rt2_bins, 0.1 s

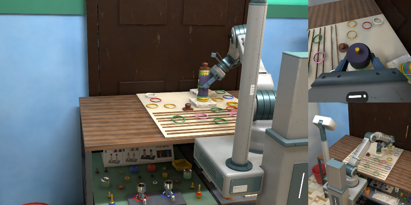R 693 -22 125, 11 70 -71, 99 -16 1, 65. Base. Camera -997 682 599, 92 -23 -31, -23 -97 3

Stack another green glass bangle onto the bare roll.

0 128 129 119 128 128 128 122 128 128 128
